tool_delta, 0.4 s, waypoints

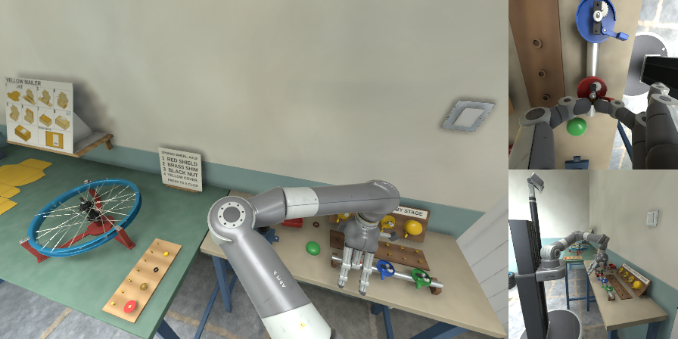R 327 673 363, -2 100 -7, -28 -8 -96, 4, tips 0 -16 158, 30 105 172, 0 11 160, -30 100 174. Base. Camera 735, 0 62 78, 100 0 0

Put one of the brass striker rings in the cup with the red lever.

R501500498500500500498t500500499i500501500m500499500r500500500 B500500500
